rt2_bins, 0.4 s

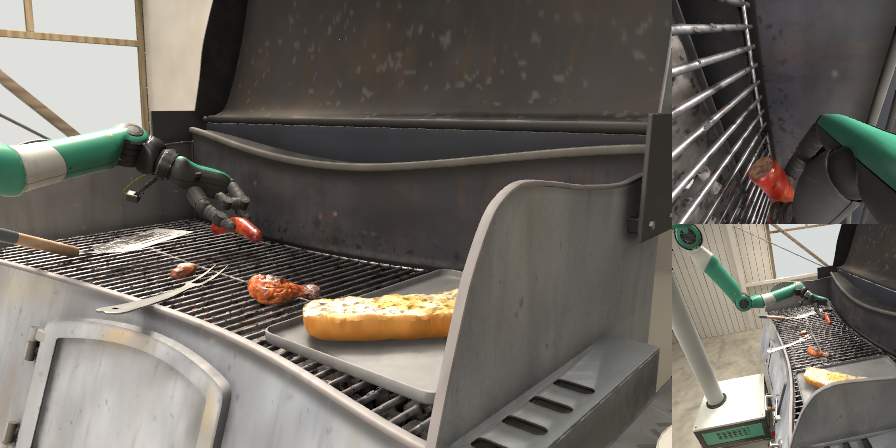R 748 -55 168, 4 -80 -60, 100 2 3, 6, tips 22 38 152, 24 76 154, 9 54 83. Camera -8 -1042 396, 71 67 -19, 69 -73 0

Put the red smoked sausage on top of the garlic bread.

0 128 126 136 128 128 128 255 128 129 128 128 128 128 128 129 126
